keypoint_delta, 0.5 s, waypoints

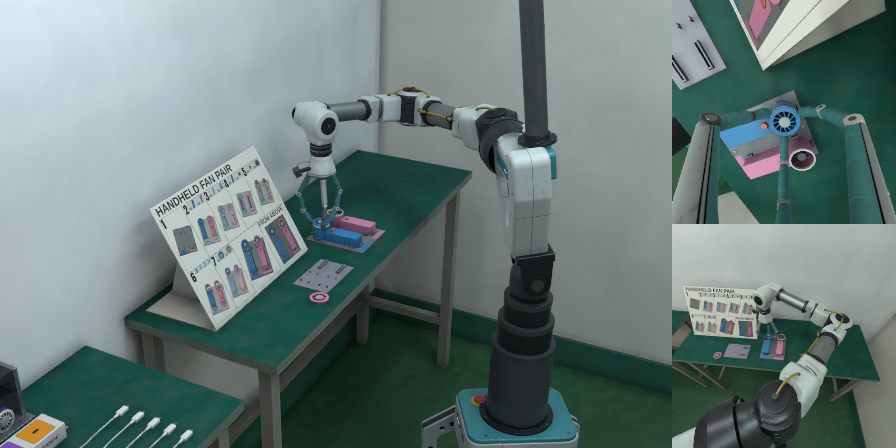R -43 1042 2135, 0 100 0, -16 0 99, 47, tips 0 -29 199, 27 15 200, -25 15 199. Base. Camera 1097, 0 44 90, 100 0 0

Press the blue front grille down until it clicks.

R500497500501501492499501508t500495500i502501500m495502500 B500500500
